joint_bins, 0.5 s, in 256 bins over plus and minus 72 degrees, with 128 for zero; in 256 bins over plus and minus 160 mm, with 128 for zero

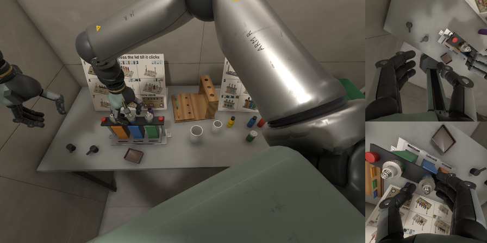R joints 115 1 -123 85 -60 27 78, 551 7 181, 0 -1 -100, -11 99 -1, 43, tips 0 -31 145, 23 30 147, 0 30 147, -23 29 146. L joints 129 33 -124 96 -76 30 -119, 557 231 301, 0 0 -100, 7 -100 1, 44, tips 0 32 145, 23 -30 147, 0 -30 147, -23 -30 147. Torso joints 751. Base. Head -26 55. Camera 121 -29 667, 51 -25 -82, -43 -90 0

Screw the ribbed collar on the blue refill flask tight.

134 123 118 128 140 136 29 89 128 128 128 128 128 128 128 128 128 128 128 128 128 128 128 128 128 128 128 88 128 128 128 128 128 128 128 128 128 128 128 128 127 128 128 128 128 128
